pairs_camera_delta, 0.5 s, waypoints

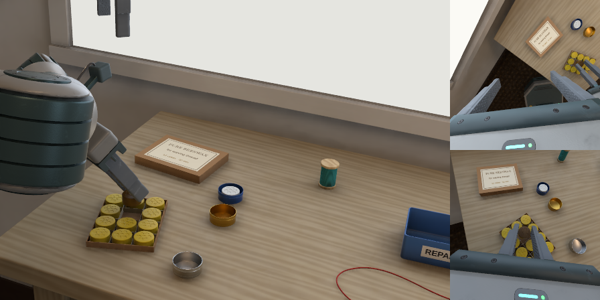R -152 60 1116, 40 57 71, 65 37 -66, 31. L -207 -242 1258, -5 89 46, 38 44 -81, 128. Camera 631, 4 -89 -46

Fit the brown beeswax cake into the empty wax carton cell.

R: position x=-1 y=+12 z=+2 rotation rx=-0.1 ry=+0.0 rz=+0.1 grip=-3 | L: position x=+0 y=+0 z=+0 rotation rx=+0.0 ry=+0.0 rz=+0.0
